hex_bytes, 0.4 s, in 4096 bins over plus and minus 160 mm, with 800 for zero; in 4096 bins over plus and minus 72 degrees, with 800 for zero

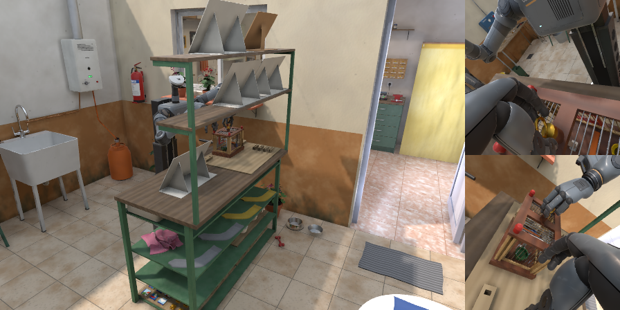R -170 683 2301, -1 100 0, 69 0 73, 70, tips 16 3 124, 28 90 125, 6 90 125, -13 40 66. L -36 703 2512, 1 100 2, 92 -1 40, 34, tips 17 -22 124, 26 -72 125, 6 -72 124, -13 -40 67. Base. Camera 1857, 0 36 93, 100 0 0

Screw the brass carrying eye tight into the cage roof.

80080080080080080044F8008008008008008008008008008008008007F87F87ED8047FD2E9A4B800800800800800800800800800800800800800800800
